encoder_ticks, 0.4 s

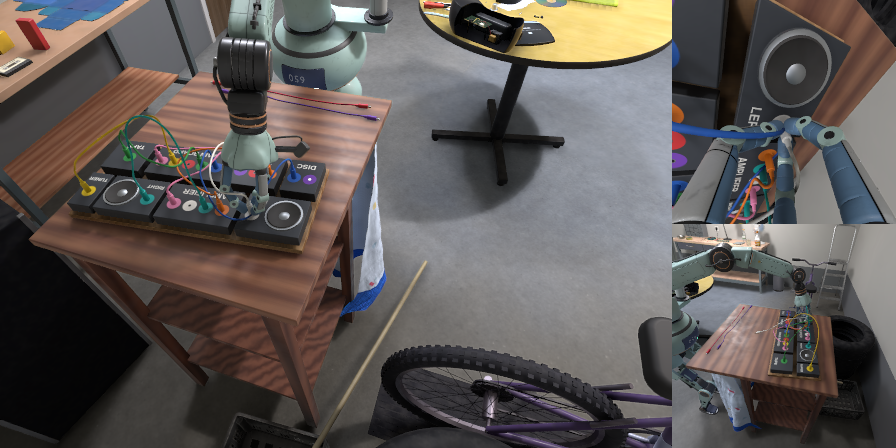R joints -13 52 46 -10 55 25, 717 144 932, 32 -4 -95, 94 -12 33, 5, tips 0 -8 145, 8 3 147, -11 9 145. Torso joints 245. Base. Camera 1146 456 1478, -60 -21 -77, -27 96 -5
1897,2641,2576,1933,2673,2327,5,0,-8,145,8,3,147,-11,9,145,245,0,0,2048

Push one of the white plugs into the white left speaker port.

1897,2649,2566,1932,2681,2328,0,0,0,140,-7,-4,135,2,-2,136,245,0,0,2048
